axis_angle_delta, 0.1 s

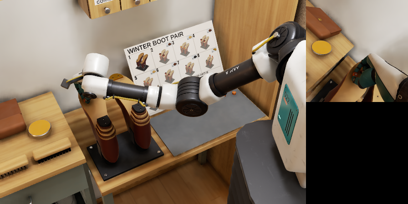R 593 -462 987, 0 0 -100, 56 -83 0, 5, tips 14 32 124, 16 60 124, 7 44 67, -10 41 59, -22 41 54. Base. Camera 368 581 1912, -1 -73 -68, -100 6 -4

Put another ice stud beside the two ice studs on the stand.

position: 0.0 0.0 0.0; gripper: 0.1; thumb: 0.1 0.2 -0.1; index: 0.0 -0.2 -0.1; middle: 0.0 0.0 0.1; ring: 0.0 0.0 0.1; little: 0.0 0.0 0.0
